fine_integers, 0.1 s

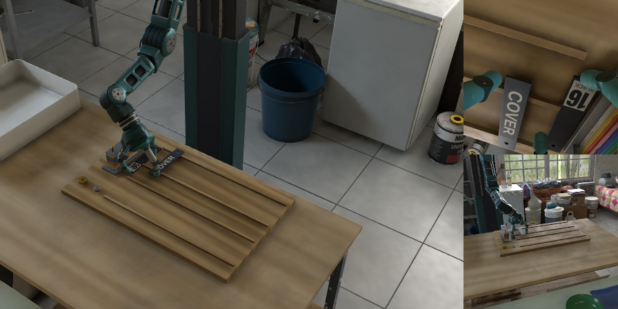R 502 101 48, -13 14 -98, -34 -94 -9, 97, tips 0 -56 152, 50 29 153, -49 28 153. Base. Camera 1698 1014 1326, -69 -35 -64, -48 88 3
50237,10143,4766,-29710,5144,2327,9724,0,-5648,15245,4980,2875,15279,-4917,2839,15254,0,0,0

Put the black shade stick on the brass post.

49417,10216,4758,-29707,5141,2349,9733,0,-5671,15246,4971,2862,15283,-4945,2862,15280,0,0,-3
